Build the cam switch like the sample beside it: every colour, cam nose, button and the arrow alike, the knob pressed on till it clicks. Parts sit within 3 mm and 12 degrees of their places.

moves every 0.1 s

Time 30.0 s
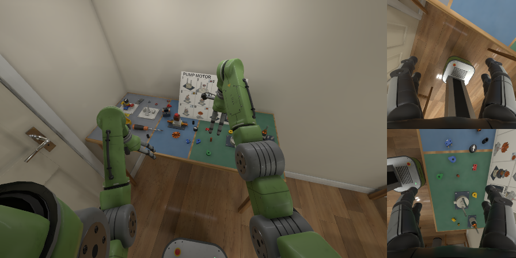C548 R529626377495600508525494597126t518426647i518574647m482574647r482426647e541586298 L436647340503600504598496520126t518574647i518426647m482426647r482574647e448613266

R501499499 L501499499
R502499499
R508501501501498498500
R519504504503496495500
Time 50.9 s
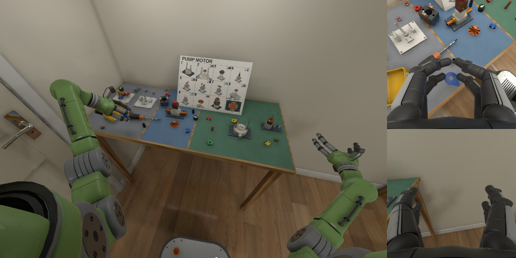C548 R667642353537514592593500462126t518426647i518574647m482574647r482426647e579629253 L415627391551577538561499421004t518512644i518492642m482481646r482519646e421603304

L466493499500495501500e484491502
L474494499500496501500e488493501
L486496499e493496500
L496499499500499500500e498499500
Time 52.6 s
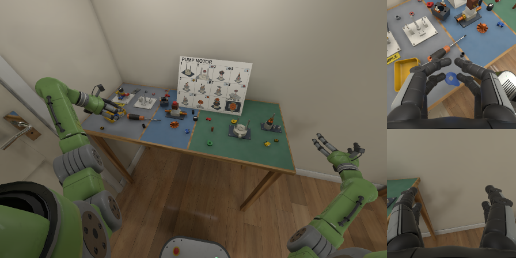C548 R667642354537513592593500462126t518426647i518574647m482574647r482426647e579629255 L406624392548577541565500424004t518512644i518492642m482481646r482519646e416600306

B533506495
B541507493
B547508492
B551508492
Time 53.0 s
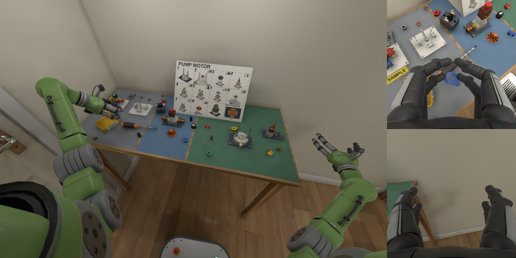C548 R667642353537514592593500462126t518426647i518574647m482574647r482426647e579629254 L406625392548577541565499424004t518512644i518492642m482481646r482519646e416600305

B553509492
B554509491
B552508491
B549507492
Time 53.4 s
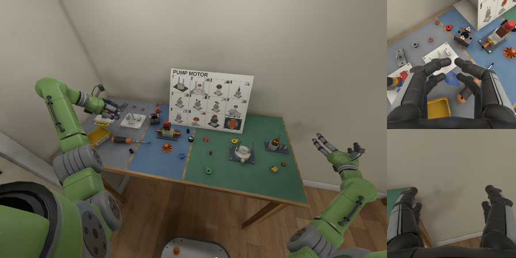C548 R667642353537514592593500462126t518426647i518574647m482574647r482426647e579629253 L406625391548578541565499424004t518512644i518492642m482481646r482519646e416600304

B544507493
B537507494
B529505495
B520503497
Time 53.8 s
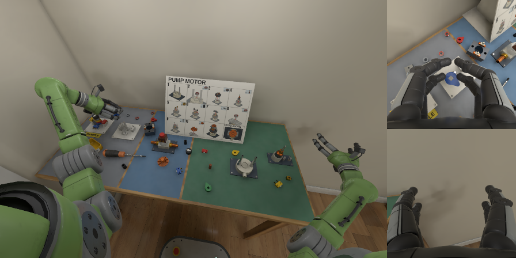C548 R667642352537514592593500462126t518426647i518574647m482574647r482426647e578628252 L406625391548578541565499424004t518512644i518492642m482481646r482519646e416600303

B510502499
hold
hold
hold
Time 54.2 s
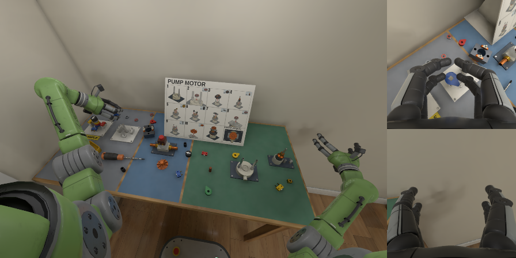C548 R667642352537514592593500462126t518426647i518574647m482574647r482426647e578629253 L406624391548577541565500424004t518512644i518492642m482481646r482519646e416600304

hold
hold
hold
hold
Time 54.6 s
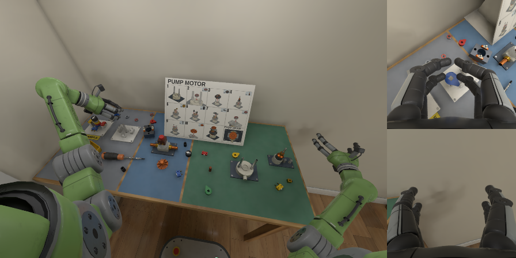C548 R667642353537514592593500462126t518426647i518574647m482574647r482426647e579629253 L406625392548578541565499424004t518512644i518492642m482481646r482519646e416600304

hold
hold
hold
hold
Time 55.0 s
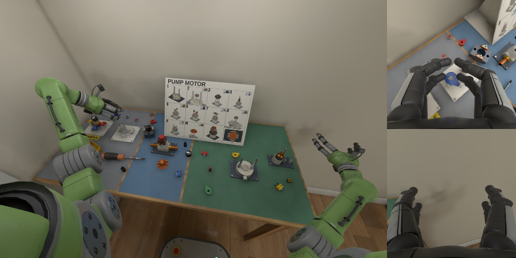C548 R667642353537514592593500462126t518426647i518574647m482574647r482426647e579629253 L406625392548577541565500424004t518512644i518492642m482481646r482519646e416600305

L504504496500503500500
L508508492500507500500
L509510491500509500500
L508511492500510501500
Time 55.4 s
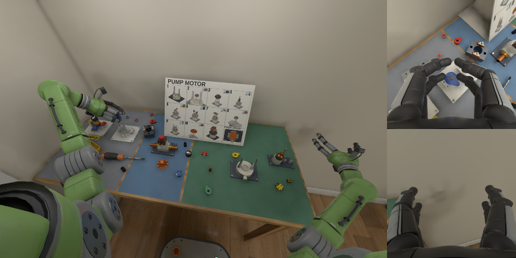C548 R667642353537514592593500462126t518426647i518574647m482574647r482426647e579629253 L409628389551578537558500419004t518512644i518492642m482481646r482519646e416601304

L506511494500508500500
L503510496500506500500
L501506497
hold
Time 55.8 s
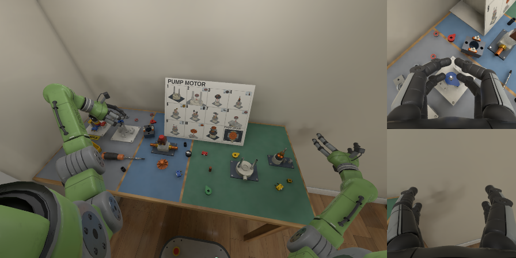C548 R667642353537514592593500462126t518426647i518574647m482574647r482426647e579629253 L410632387554578532551500414004t518512644i518492642m482481646r482519646e417602304

hold
hold
L502503500500501500500
L504507501
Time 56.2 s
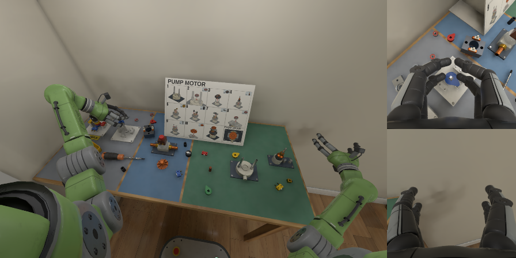C548 R667642353537514592593500462126t518426647i518574647m482574647r482426647e579629253 L411633388554578531550500413004t518512644i518492642m482481646r482519646e417602305

L503505501
hold
hold
hold
L500502499
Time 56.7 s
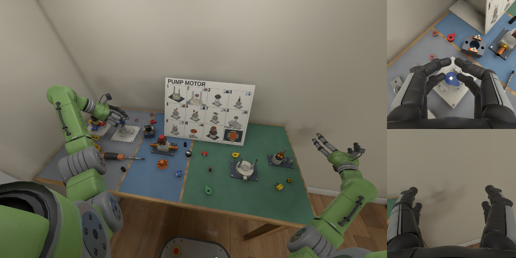C548 R667642353537514592593500462126t518426647i518574647m482574647r482426647e579629253 L411634388554578531550500413004t518512644i518492642m482481646r482519646e417603305

L500504499500501500500
L501504499
L501503499
L500502499
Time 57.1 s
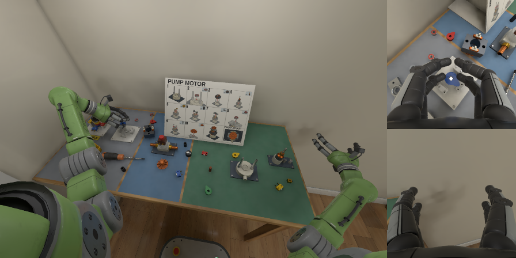C548 R667642353537514592593500462126t518426647i518574647m482574647r482426647e579629253 L411636388555578531549500413004t518512644i518492642m482481646r482519646e417603305

hold
hold
hold
L500503499
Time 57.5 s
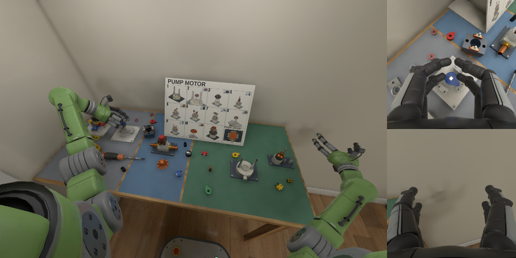C548 R667642353537514592593500462126t518426647i518574647m482574647r482426647e579629253 L411637388555578531549500413004t518512644i518492642m482481646r482519646e417604305

L500509499
L500515499
L500518499
L500518499
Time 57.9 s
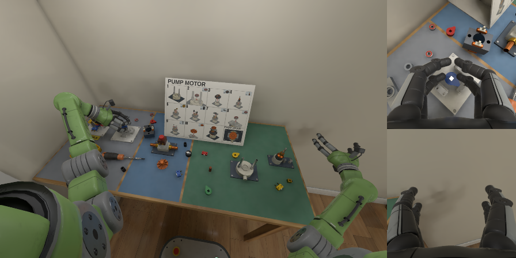C548 R667642353537514592593500462126t518426647i518574647m482574647r482426647e579629253 L411643388555578531549500413004t518512644i518492642m482481646r482519646e417606304

L500516499
L501511499
L501507499
hold
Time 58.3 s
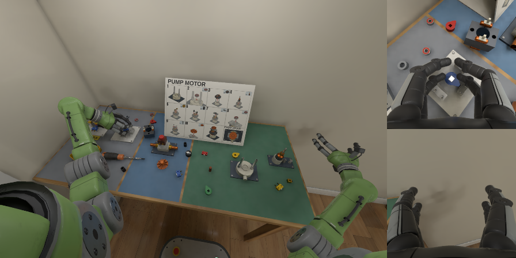C548 R667642353537514592593500462126t518426647i518574647m482574647r482426647e579629253 L411648388555578531549500413004t518512644i518492642m482481646r482519646e418609304

L500500499
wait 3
Lt500503501i500496501m500507498r500493497
Lt500509502i500488503m500499500r500501500
Lt500513503i500483504m500494501r500507501
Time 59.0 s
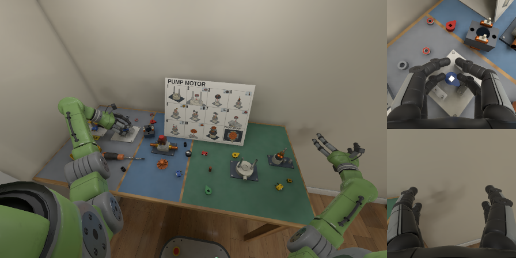C548 R667642353537514592593500462126t518426647i518574647m482574647r482426647e579629253 L411648388555578531549500413011t518516645i518488643m482480646r482520646e418609304

Li500485503m500493501r500507501
Lt500506501m500494501r500506501
Lm500497500r500503500
Li500499500
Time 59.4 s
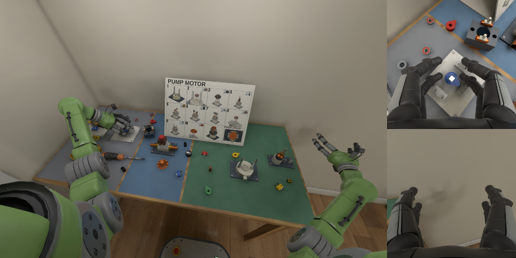C548 R667642353537514592593500462126t518426647i518574647m482574647r482426647e579629253 L411648388555578531549500413036t518526647i518474646m482473646r482526646e418609304

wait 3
Lr500502500
hold
hold
R499493499499496500500t500506500i500495500m500495500r500505500 L500489499
R497485499499493501500t500511500i500489500m500489500r500511500 L500477499
R493479499498489501500t500511500i500489500m500489500r500511500 L501465499501499500500r500501501
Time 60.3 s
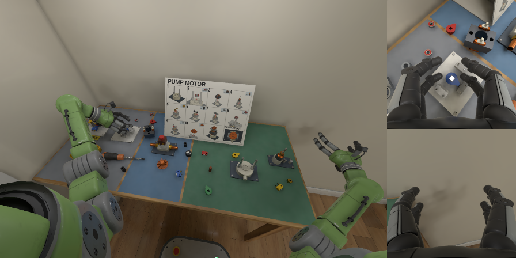C548 R666639353533515593594500467120t518432647i518568647m482568647r482432647e580627253 L411644388555578531549500413036t518526647i518474646m482473646r482527646e417607304

R486476498497486501500t500509500i500489500m500489500r500511500 L502459499501498499500r500499500
R476473498497484501500t500507500i500489500m500489500r500511500 L508454500501492498500r500499500e504491499
R465473499497482500500t500505500i500489500m500489500r500511500e502494500 L515453502502486497500e511498493
R458475500496481500500t500505500i500489500m500489500r500511500 L522456504503483496500
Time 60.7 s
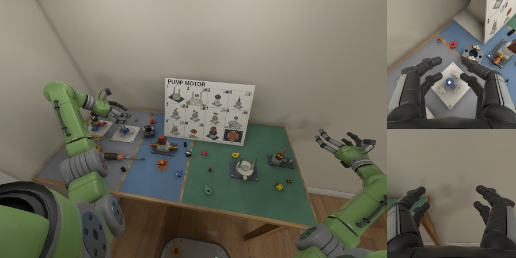C548 R655629353511519598599500489095t518443647i518554647m482554647r482446647e582624253 L415625389552576539559501420036t518526647i518474646m482473646r482527647e420603302

R453478500496480500500t500506500i500489500m500489500r500511500 L526458506503482496500
R450480500497480500500t500507500i500489500m500489500r500511500e496488501 L528459507504482496500e510501497
R448483500497480500500t500508500i500489500m500489500r500511500e498492501 L529459507504482496500e519503495
R447486500497480500500t500509500i500489500m500489500r500511500 L530460507505481497500
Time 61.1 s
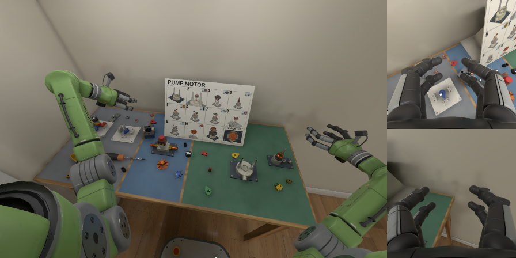C548 R633621353483525595598499517075t518451647i518541647m482541647r482459647e580621253 L426608393543571556579500439036t518526647i518474646m482473646r482527647e427605299

R447488499497480500500t500509500i500488500m500488500r500512500 L530459507505481497500
R446489499497480499500t500509500i500495500m500495500r500505500 L530457507505482497500
R446490499497480499500t500510500i500494500m500494500r500506500 L530458507505482498500
R446492498497480499500t500512500 L530458507505482498500
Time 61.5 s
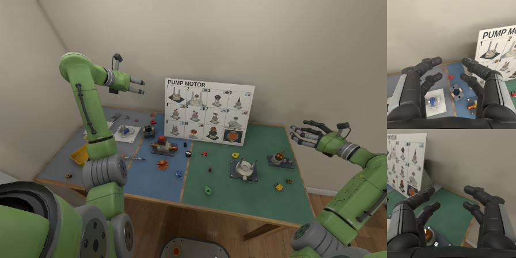C548 R610617353458530586590500544054t518462647i518532647m482532647r482468647e577619255 L439589397527565571593501464036t518526647i518474646m482473646r482527647e437602299

R446494497498480499500t500504499i500490498m500490498r500510498 L530460507505482498500
R445495497498480499500t500516496i500474492m500474492r500526492 L528462506505483499500
R445496496498479498500t500503499i500497499m500497499r500503499 L525466505504485500500
R445497495498480498500t500501501i500508502m500508502r500492502 L520473504503487500500
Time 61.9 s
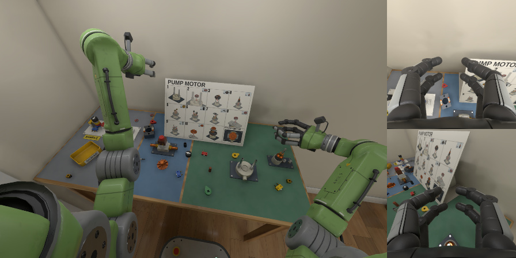C548 R586615352437534569574499568022t518476645i518514643m482514643r482486643e573617257 L451573400509560580599500488036t518526647i518474646m482473646r482527647e448596303

R444499494498480498500 L515478503503490500500
R444501493498480498500t500498501 L508487501502495500500
R444502492498481498500
R444503491498482498500i500501500m500501500r500499500
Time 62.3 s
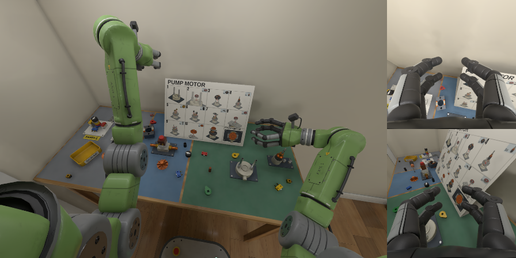C548 R562616349421539548552500585041t518472647i518528647m482528647r482472647e567615260 L455567401501558582600501498036t518526647i518474646m482473646r482527647e453593304

R444504490499482498500
R445507488499483498500
R446508487499484498500
R447509486499485498500
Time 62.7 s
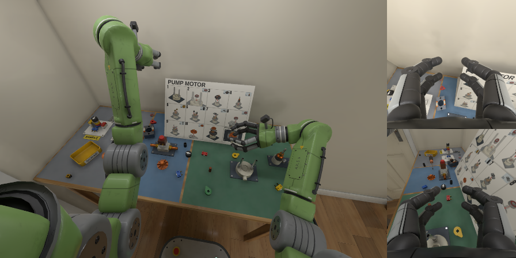C548 R538619344414543527530500595041t518472647i518529647m482529647r482471647e561615261 L455567401502557582600500498036t518526647i518474646m482473646r482527647e453593304

R447511485499485497500
R448513484499486497500
R449513483500487497500
R449515482500488498500
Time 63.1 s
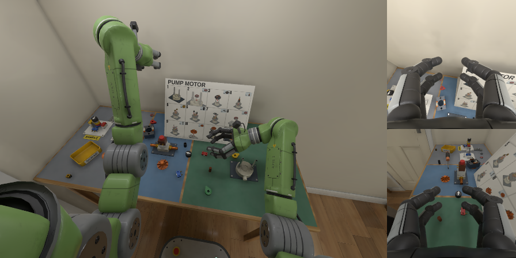C548 R516625338412547508509500600041t518472647i518529647m482529647r482471647e555617260 L455567401502557582600501498036t518526647i518474646m482473646r482527647e453593304

R450517481500488498500
R452519481500488497500
R454520481500488496500
R457523481500487496500
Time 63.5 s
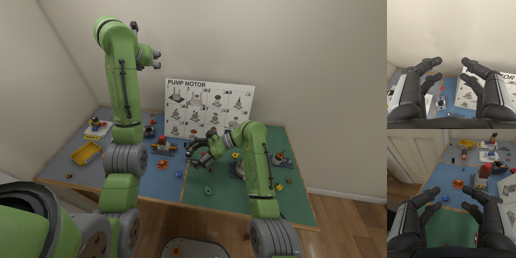C548 R495633330415552492491500600041t518472647i518529647m482529647r482471647e549619260 L455567401502557582600501498036t518526647i518474646m482473646r482527647e453593304

R461524482501487497500
R472521486501488497500
R484517491501489497500
R492511496501491498500
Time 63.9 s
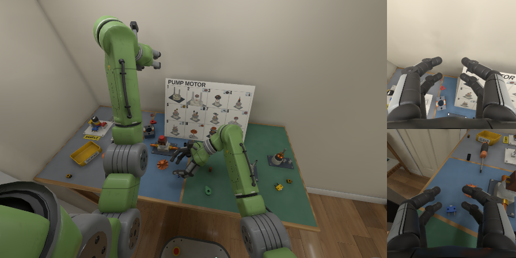C548 R482643324421556477473500596041t518472647i518529647m482529647r482471647e545621263 L455567401502557582600500498036t518526647i518474646m482473646r482527647e453593304

R497506498501494499500
R500503499
R501500499500499500500
hold
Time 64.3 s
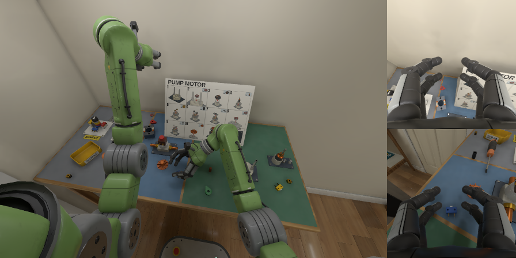C548 R481645323422557473467500594041t518472647i518529647m482529647r482471647e544620265 L455567401502557582600500498036t518526647i518474646m482473646r482527647e453593304

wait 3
R501500499
hold
R501500499
R501500499
hold
hold
R500506499
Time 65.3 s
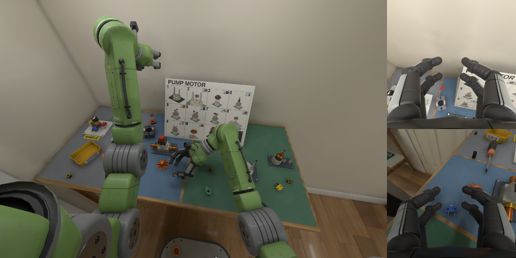C548 R482645323422557473467500594041t518472647i518529647m482529647r482471647e544620265 L455567401502557582600500498036t518526647i518474646m482473646r482527647e453593304

R501512498
R501515498
R501516499
R501512499
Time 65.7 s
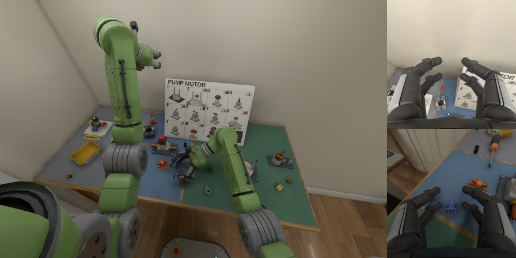C548 R482651323422557473467500594041t518472647i518529647m482529647r482471647e544622265 L455567401502557582600500498036t518526647i518474646m482473646r482527647e453593304

R501508499
R500504499
hold
R501503498500500499500
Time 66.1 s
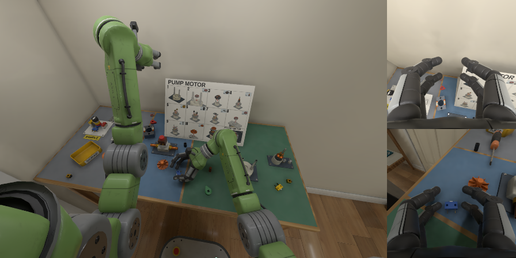C548 R482653324422557473467500594041t518472647i518529647m482528646r482471647e544623265 L455567401502557582600500498036t518526647i518474646m482473646r482527647e453593305

Rt500506500i500494500m500494500r500506500
Rt500511500i500488500m500489500r500511500
Rt500503499i500496499m500496499r500505499
Rt500506498i500491497m500490497r500512497
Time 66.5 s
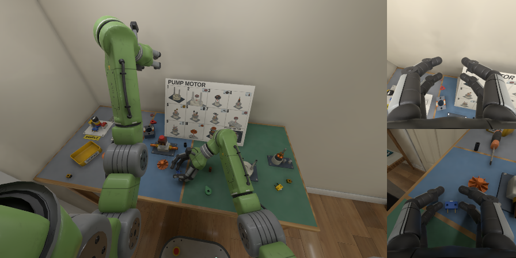C548 R482652324423557473467500594025t518480647i518521647m482522647r482474647e544623265 L455567401502557582600500497036t518526647i518474646m482473646r482527647e453593305

Rt500509497i500487495m500485495r500518495
Ri500487496
hold
Rr500515496
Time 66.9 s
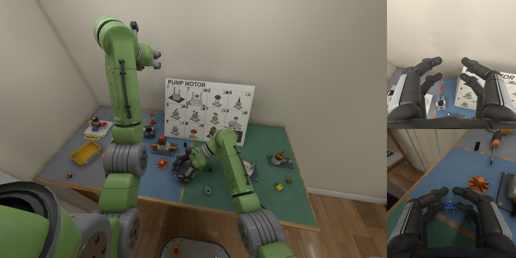C548 R482653324423557473467500594005t518488644i518509642m482517645r482477646e544623265 L455567401502557582600500498036t518526647i518474646m482473646r482527647e453593305

Ri500499500
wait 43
R500496499
R500489499
R500483499m500490497
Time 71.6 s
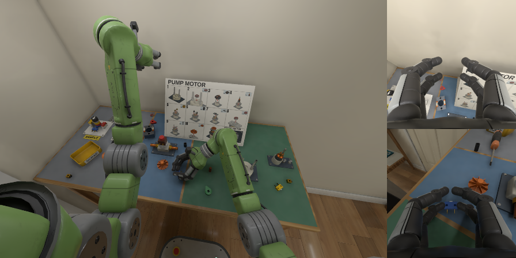C548 R482651323423557473467500594004t518488644i518508642m482518645r482479646e544622264 L455567401502558582600500498036t518526647i518474646m482473646r482527647e453593304

R500482499
R500488499
hold
hold
